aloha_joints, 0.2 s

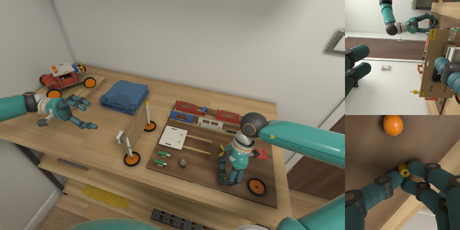R joints 110 100 -86 129 -69 75 32, 360 -279 26, -19 17 -97, -95 -30 14, 0, tips 0 -8 144, 12 14 146, -12 5 145. L joints 104 87 -90 90 13 81 69, 475 183 190, -26 -96 1, 0 -1 -100, 77, tips 0 48 145, 12 -47 147, -12 -46 146. Torso joints 355. Base. Camera 63 -92 621, 71 0 -71, 3 -100 3
[1.809, 1.510, -1.572, 1.574, 0.229, 1.405, 1.204, 0.61, 0.000, 0.048, 0.145, 0.012, -0.047, 0.147, -0.012, -0.046, 0.146, 1.922, 1.749, -1.506, 2.244, -1.200, 1.306, 0.557, 0.00, 0.000, -0.008, 0.144, 0.012, 0.014, 0.146, -0.012, 0.005, 0.145, 0.355, 0.000, 0.000, 0.000]

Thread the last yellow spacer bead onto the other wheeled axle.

[1.809, 1.510, -1.571, 1.575, 0.229, 1.405, 1.205, 0.62, 0.000, 0.048, 0.145, 0.012, -0.047, 0.146, -0.012, -0.047, 0.146, 1.920, 1.748, -1.509, 2.244, -1.199, 1.306, 0.557, 0.00, 0.000, -0.005, 0.143, 0.012, 0.011, 0.145, -0.012, 0.004, 0.145, 0.355, 0.000, 0.000, 0.000]
